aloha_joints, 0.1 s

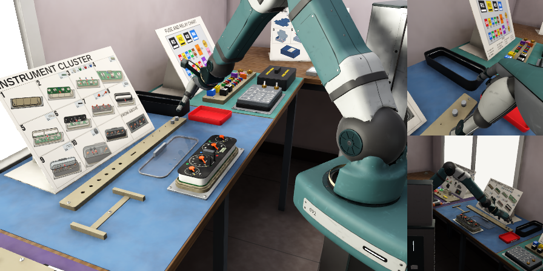R joints 92 35 103 -7 50, 72 -662 89, 45 -37 -81, -64 -77 0, 71, tips 15 -12 123, 15 105 124, 7 43 74. Torso joints 506. Base. Camera 632 341 514, -49 -76 -43, -84 54 -1
[1.607, 0.603, 1.797, -0.124, 0.875, 0.74, 0.015, -0.012, 0.123, 0.015, 0.105, 0.124, 0.007, 0.043, 0.074, 0.506, 0.000, 0.000, 0.000]

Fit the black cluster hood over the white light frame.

[1.605, 0.683, 1.619, -0.025, 0.876, 0.74, 0.015, -0.012, 0.123, 0.016, 0.105, 0.124, 0.007, 0.044, 0.074, 0.506, 0.000, 0.000, 0.000]
